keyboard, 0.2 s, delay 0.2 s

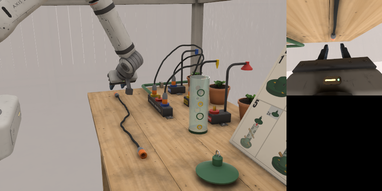R -121 291 1167, -33 59 73, -91 0 -41, 40. Camera 344, -1 28 96, 100 2 0

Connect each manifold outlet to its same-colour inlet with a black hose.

> a2 f13 w4 x4
